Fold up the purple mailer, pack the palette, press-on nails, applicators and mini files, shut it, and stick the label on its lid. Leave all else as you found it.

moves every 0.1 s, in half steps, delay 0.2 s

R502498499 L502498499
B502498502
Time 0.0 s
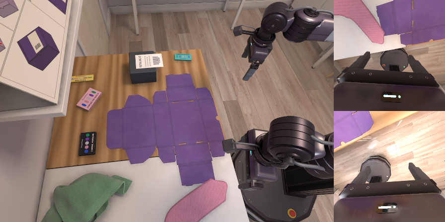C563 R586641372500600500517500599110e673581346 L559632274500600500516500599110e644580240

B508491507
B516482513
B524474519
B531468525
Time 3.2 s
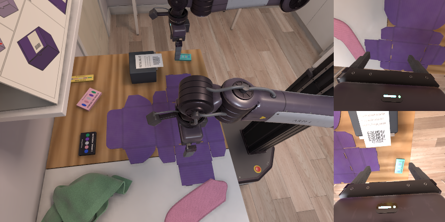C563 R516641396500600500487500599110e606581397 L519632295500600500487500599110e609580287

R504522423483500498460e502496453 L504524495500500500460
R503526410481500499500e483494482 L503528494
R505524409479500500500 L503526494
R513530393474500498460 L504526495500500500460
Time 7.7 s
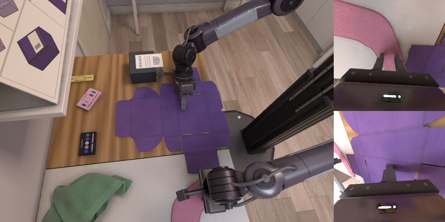C563 R525667337505586449489551585000e593579389 L537664258500600500490500599030e620581281

L499508503
hold
L499498503
hold
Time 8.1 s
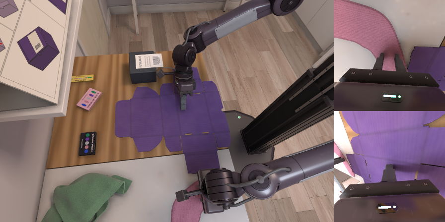C563 R525667337505586449489551585000e593579389 L537667258500600500490500599030e619581280

hold
L500500500
L498502496
L493500488
L486500478
L483500473
L483498473
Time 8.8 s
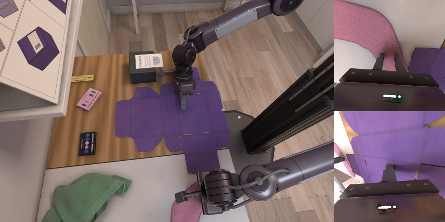C563 R525667337505586449489551585000e593579389 L536668256500600500490500599030e617580279

L484498475
L484498475
L491498484
hold
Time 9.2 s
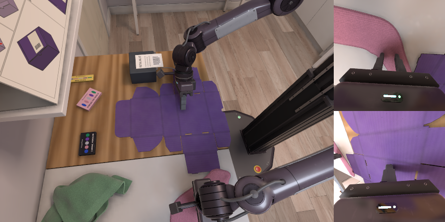C563 R525667337505586449489551585000e593579389 L533668250500600500490500599030e612580277

hold
hold
hold
L499488503
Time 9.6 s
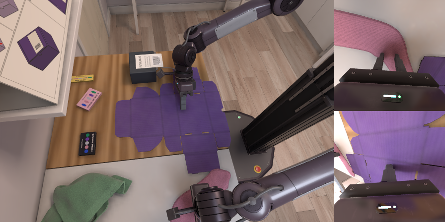C563 R525667337505586449489551585000e593579389 L531668248500600500490500599030e610579276

L506476506500500500503
L529478525
L557486547
L566490555
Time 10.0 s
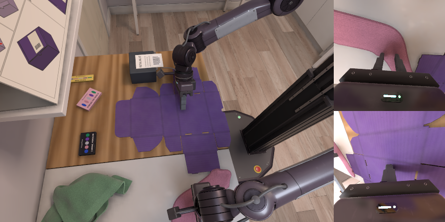C563 R525667337505586449489551585000e593579389 L532665249500600500490500599030e612580276

L567494557500500500503
L564502556500500500503
L561508554500500500503
L540514535
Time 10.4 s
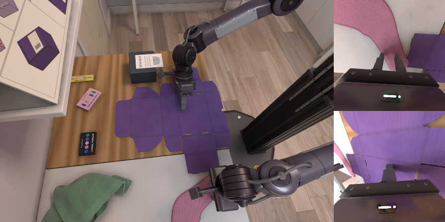C563 R525667337505586449488551585000e593579389 L547663260500600500490500599030e628581283

L515520515
L504520503
L500516500
L501510502500502500497
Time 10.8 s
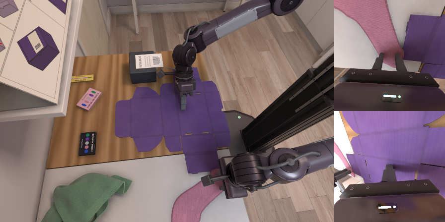C563 R525667337505586449488551585000e593579389 L554667267500600500490500599033e636580285

hold
hold
L501502502500500500490
L501502502500498500490
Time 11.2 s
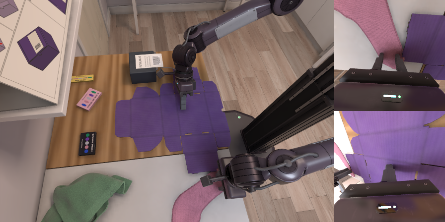C563 R525667337505586449488551585000e593579389 L554668266500600500490500600033e636580285

hold
L502502499499500498504
L502502499499500498495
L500502500500500500500
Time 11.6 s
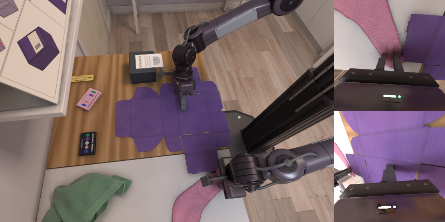C563 R525667337505586449489551585000e593579389 L554668267500600500490500599021e636580285

L501502502500500500490
hold
hold
L502502499500500500494
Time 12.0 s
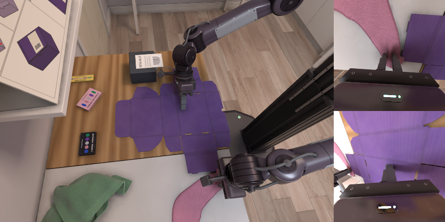C563 R525667337505586449489551585000e593579389 L554668267500600500490500600015e635580285

hold
hold
hold
L502502499498500501495
L502502499497500499495
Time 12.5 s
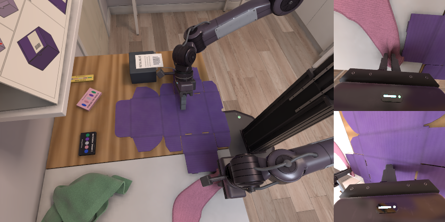C563 R525667337505586449489552585000e593579389 L554668267500600501490499600009e635580285

hold
hold
hold
L501504497500498500490
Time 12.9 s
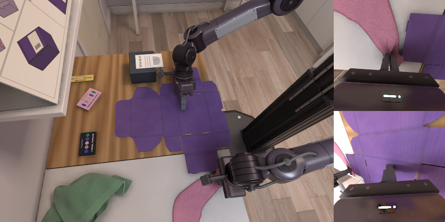C563 R525667337505586449489552585000e593579389 L554668267500600500490500600004e636580285

hold
hold
hold
hold
hold
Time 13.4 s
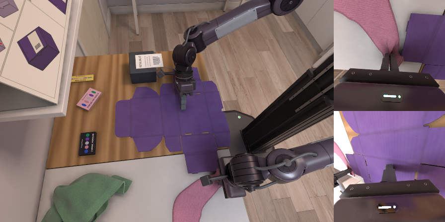C563 R525667337505586449489552585000e593579389 L554668267500600501490499599003e635580285

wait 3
L501500493
L502496487
L502496478498500501500
L500496470
L497496465
L495496462
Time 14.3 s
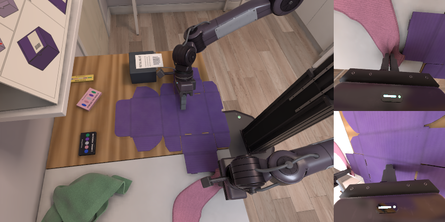C563 R525667337505586449489552585000e593579389 L554668266500600501490499600003e635580285

L490498460
L484500475
L480498484
L478498489
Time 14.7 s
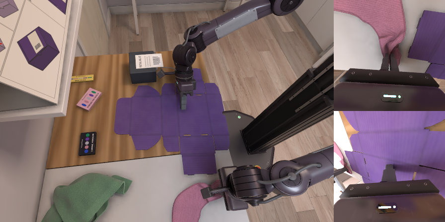C563 R525667337505586449489552585000e593579389 L553667259500600500490500599003e633580284

L486498494
hold
hold
L501498502500500500523
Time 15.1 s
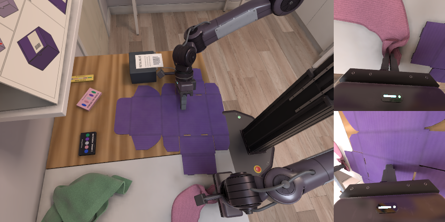C563 R525667337505586449489551585000e593579389 L549667255500600500490500600003e629581282

hold
L499500503
hold
hold
hold
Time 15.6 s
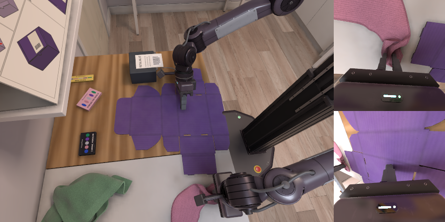C563 R525667337505586449489551585000e593579389 L549667255500600500490500600022e629581282

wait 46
L501496502
L501486502
L496476497500500500534
L480466476499502507500
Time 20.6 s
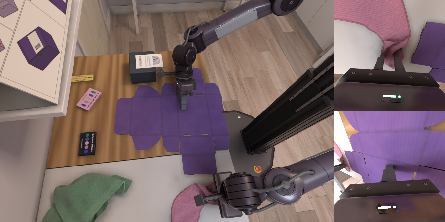C563 R525667337506586449489551585000e593579389 L549667255500600500490500600026e629581282

L460462451499504514500
L447478435499504519500
L441498429499504519500
L440506428498504517500
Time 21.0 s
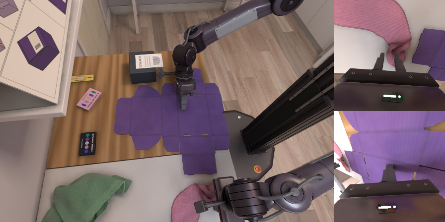C563 R525667337505586449489551585000e593579389 L544660250495600500491500600036e627581283

L440506426498504517500
L440508428499502519500
L444508430499502519500
L464514454497502511500
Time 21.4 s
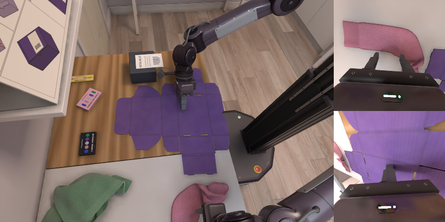C563 R525667337506586449489551585000e593579389 L531661233481598500495499600060e615580275

L483520482
L497522499
L501518502
L501512502
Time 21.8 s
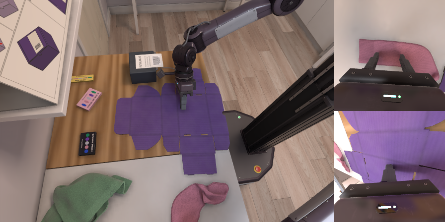C563 R525667337506586449489551585000e593579389 L522665223473596499496500600060e607577268

L496502497
L488500486
L480500475
L477500469
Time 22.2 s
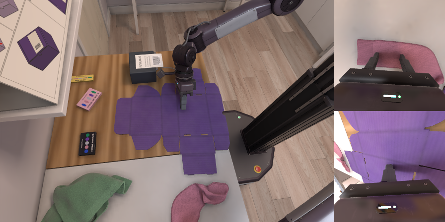C563 R525667337505586449489551585000e593579389 L522667222473596499496500600060e605576266

L477500469
L476500468
L478500471
L487500484
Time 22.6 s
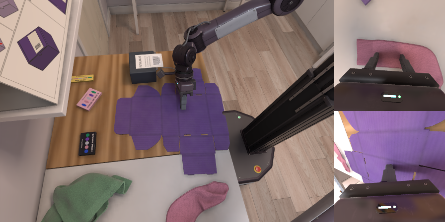C563 R525667337505586449489551585000e593579389 L517667215473596499496500600060e597572260

L495498496
hold
hold
L500486504
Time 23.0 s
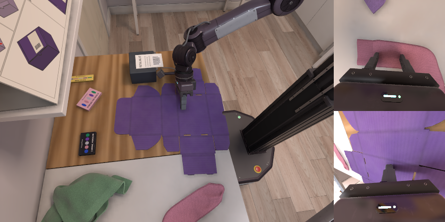C563 R525667337506586449489551585000e593579389 L514667211473596499496500600060e591567256

L502472512500500500490
L504464546501500497490
L504464580501500493460
L505474597499500489460
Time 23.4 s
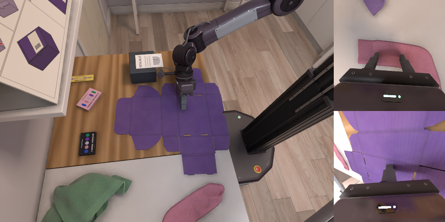C563 R525667337506586449489551585000e594579389 L514664213473596499496500600060e594569258

L502486601501500488460
L500496602501500490472
L502498601501500490500
L502500601501500488500
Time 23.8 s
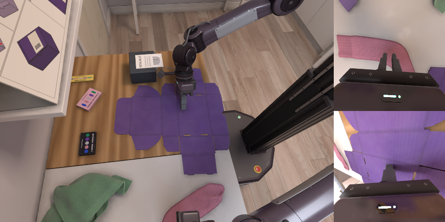C563 R525667337505586449489551585000e593579389 L514659234480598499496500600006e602576269

L500500602501500488500
L502500601500500491500
L502500601500500491500
L502504601501500488500
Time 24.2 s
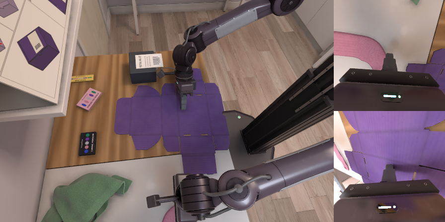C563 R525667337506586449489551585000e593579389 L515659256488599500496500600000e605578277

L501508599501500488500
L499516591501500490500
L498520581501500493500
L500514555500500496500
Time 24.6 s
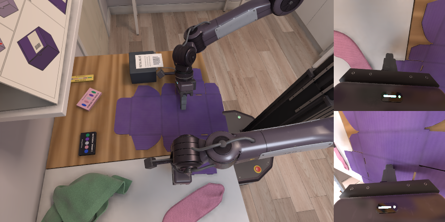C563 R525667337506586449489551585000e593579389 L515661278496600500496500600000e604578282

L501506527501502497500
L503504510
hold
hold
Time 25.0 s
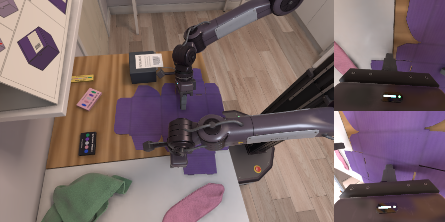C563 R525667337506586449489551585000e593579389 L515664287500600500496500600000e600578285

L500498500
L498500501
L499512503
L501524506
L501526506
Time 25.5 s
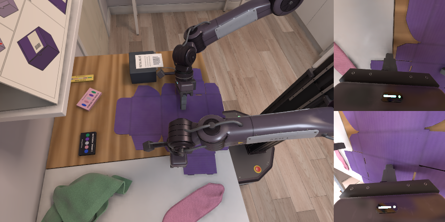C563 R525667337506586449489551585000e593579389 L515664287500600500496500600000e600577286

L499518507
L500508521
L499502532
L499502528
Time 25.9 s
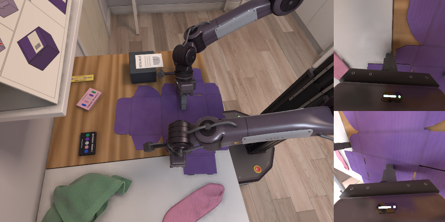C563 R525667337506586449489551585000e593579389 L515669288500600500496500600000e598577286

R509518509
hold
hold
hold
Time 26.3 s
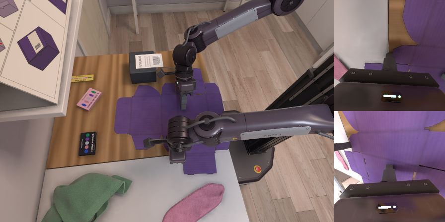C563 R525667338505586449489551585000e594579389 L515669291500600499496501600000e597576287

Le495500491
Le491498480
Le489496479
Le487496480
L500498513
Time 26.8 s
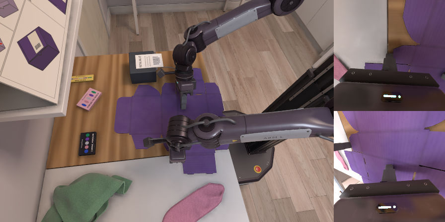C563 R525667338505586449489551585000e594579389 L515669291500600499496501600000e596576284

L500488513
L501476515e505502497
L501466518
L501464522
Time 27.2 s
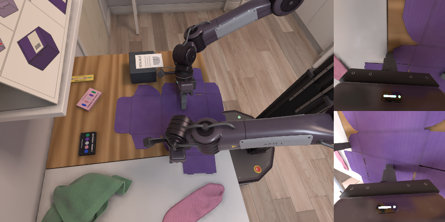C563 R525667338506586450489551585000e594579389 L515668291500600499496501600000e596576281

L500462530
L500464538506500499500
L499470548516500500500
L499480553522500502500
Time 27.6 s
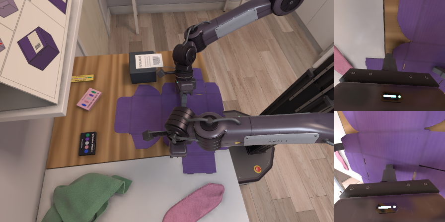C563 R525667338506586450489551585000e594579389 L514660294500600499496501600000e598577281

L499490553522500502500
L499498553522500499500
L498508551522500499500
L499518548522500502500
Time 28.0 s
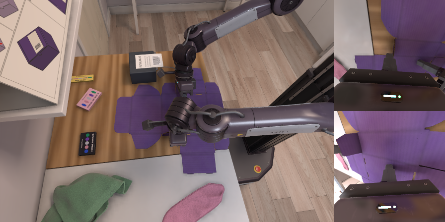C563 R525667338506586449489551585000e594579389 L514655305499599512496488599000e600577288

L499526541522500502500
R503506514509502500500 L499532532519500501500
R494480540522504499500 L499536523512500501500
R482466569534504500500 L501532515
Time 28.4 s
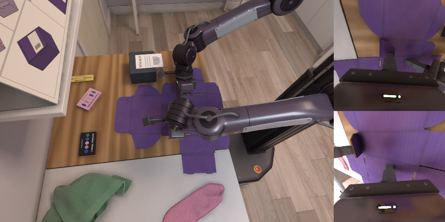C563 R525667338506586449489551585000e594579389 L514659316499596529497471596000e598576294

R471476581536504503500 L503520510
R468494592536506503500 L505514504
R466502593534506504500 L503518501
R464504590533504503500 L502518499
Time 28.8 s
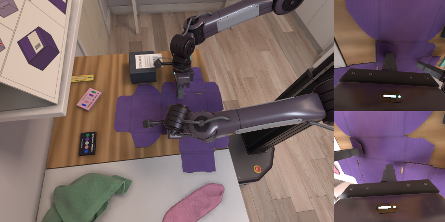C563 R521663351504595468492532594000e597580393 L513665319499594534496466594000e594575294

R465506583530504502500
R470504566526504502500
R484502538516502500500
R492500515507502501500
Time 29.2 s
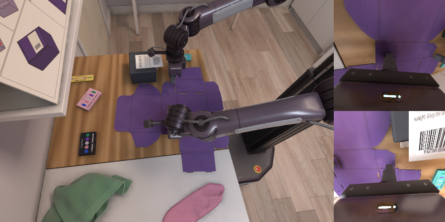C563 R514663370501600492495508600000e591579402 L513666320498594534497466594000e593574293

hold
hold
hold
hold
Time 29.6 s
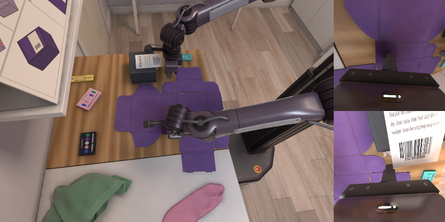C563 R511664376500600500497500600000e589578404 L513666320499594534497466594000e593574293

hold
R501500497
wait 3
R504514503
R507526505
R505526504
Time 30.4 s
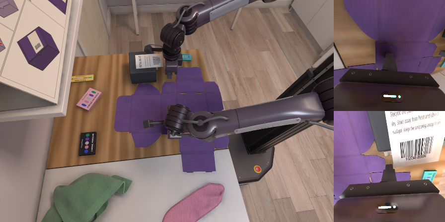C563 R511664376500600500497500600000e589578404 L513666320499594534497466594000e592574293

R501518497
R500508479
R502504465
R502504470500500500500
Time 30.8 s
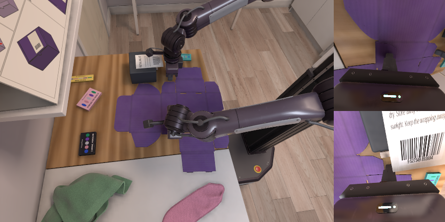C563 R512668376500600500497500600000e588578405 L513666320499594534497466594000e592574293

R503504476
hold
hold
R501494481
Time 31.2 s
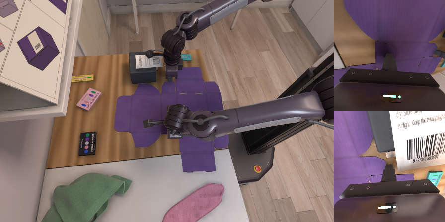C563 R512668375500600502498498600000e587578404 L513666320499594533497467594000e592574293

R502484483
R500470484
R503464480
R504462473
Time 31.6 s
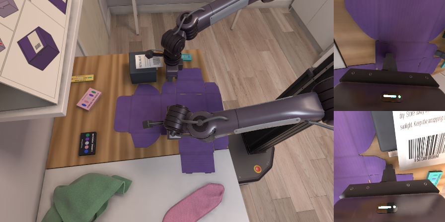C563 R512667374500600502497498600000e588578404 L513666319499594533497467594000e592574293

R503462464496498500500
R503466455488498499500
R504476448479500500500
R504488444475500500500
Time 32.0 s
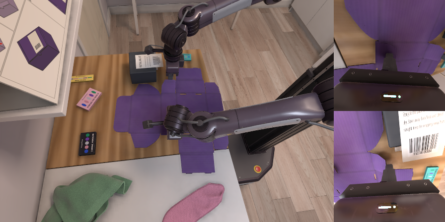C563 R512659370500600501497499600000e590579402 L513666319498594533497467594000e592574293

R503492446477500499500
R503502446477500499500
R502512449477498499500
R501524456479498500500
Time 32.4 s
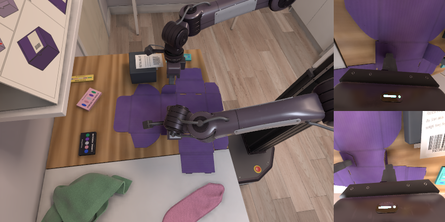C563 R512655359500599485498515599000e593579394 L513666319498594534497466594000e592574293

R501532463481500499500
R502536474486500499500
R502534483491500500500
R501526493
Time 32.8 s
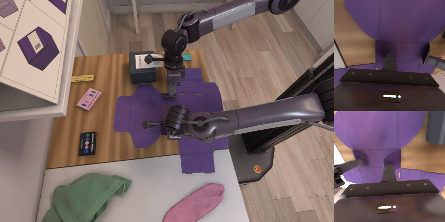C563 R513660349501595469497531595000e591579390 L513666319498594534497466594000e593574293

R501518497 L508512507
R500514500 L508500511
R500512500 L516484517
L546468518502500499500e556520511
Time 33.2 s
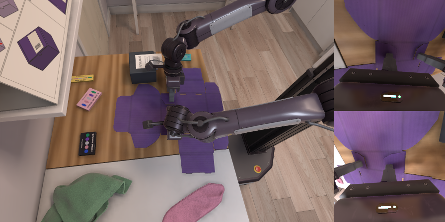C563 R513666346501594466497534594000e588578389 L513666319498594534497466594000e593574293

L569458506500502500500
L566472501498512501500
L549486503497524504500
L539492504496532505500
